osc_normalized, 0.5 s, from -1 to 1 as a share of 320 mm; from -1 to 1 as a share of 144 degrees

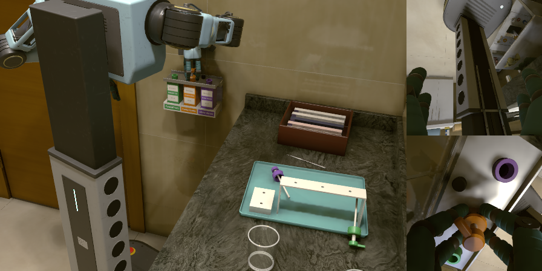R 487 60 943, 0 0 -100, -69 -72 0, 12, tips 18 -14 131, 19 14 131, -19 15 131, -19 -16 132. L 156 229 924, -41 -39 -82, 54 -83 13, 112, tips 19 66 131, 19 -66 131, -19 -66 131, -19 66 131. Base. Camera -816 -959 1644, 69 51 -51, 60 -80 1

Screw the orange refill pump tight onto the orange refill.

[0.000, 0.001, -0.002, 0.000, 0.001, -0.281, 1.00, 0.000, 0.024, -0.009, 0.000, -0.037, -0.016, 0.000, -0.030, -0.014, 0.000, 0.045, -0.019, 0.000, 0.000, 0.000, 0.000, 0.000, 0.000, -1.00, 0.000, 0.000, 0.000, 0.000, 0.000, 0.000, 0.000, 0.000, 0.000, 0.000, 0.000, 0.000, 0.000, 0.000, 0.000]
